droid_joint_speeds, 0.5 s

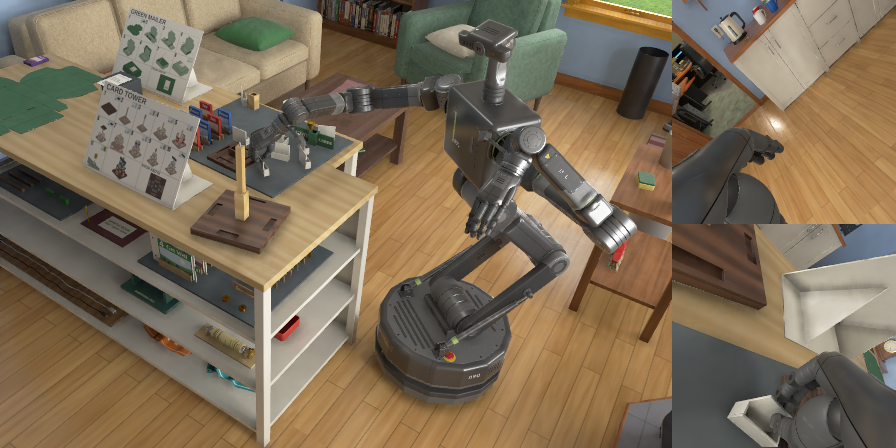R joints 70 40 -58 74 40 -69 16, 664 -335 60, 4 -31 -95, 99 14 0, 0, tips 15 40 124, 23 54 125, 7 54 125, -10 40 60, -21 39 54. L joints 112 101 -58 135 88 -108 57, 277 429 293, 0 0 -100, -86 -50 0, 96, tips 15 12 123, 21 -106 124, 4 -106 125, -13 -107 122, -28 -104 102. Torso joints 233. Base. Camera 1064 1453 1183, -29 -74 -60, -95 31 7

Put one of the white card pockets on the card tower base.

[0.03, 0.00, 0.01, 0.06, 0.02, 0.01, -0.06, 1.00, 0.000, 0.000, 0.000, 0.000, 0.000, 0.000, 0.000, 0.000, 0.000, 0.000, 0.003, -0.006, -0.002, 0.002, -0.008, 0.00, 0.00, 0.00, 0.00, 0.00, 0.00, 0.00, 0.00, 0.000, 0.000, 0.000, 0.000, 0.000, 0.000, 0.000, 0.000, 0.000, 0.000, 0.000, 0.000, 0.000, 0.000, 0.000, 0.000, 0.000, 0.000, 0.000]
